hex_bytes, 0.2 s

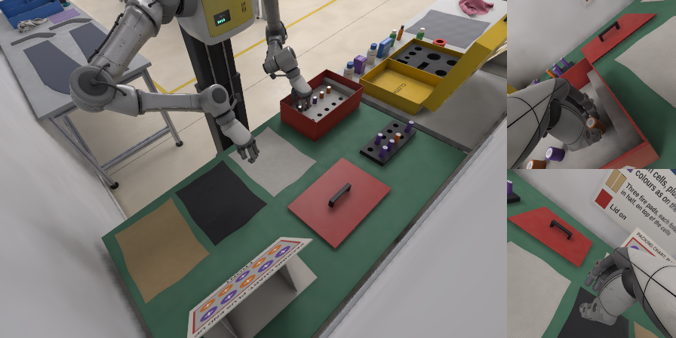R -103 724 624, 0 100 0, 66 0 -76, 30, tips 15 27 134, 26 73 135, 6 74 135, -11 43 71. L 126 830 977, -1 100 0, -65 -1 76, 12, tips 16 -36 134, 26 -65 135, 7 -64 135, -11 -46 60. Base. Camera 1727, -9 79 61, 99 11 0

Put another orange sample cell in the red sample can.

800800800800800800B5B8008008008008008008008008008008008007FD7FD84D800800800FEC80080080C800800800800800800800800800800800800
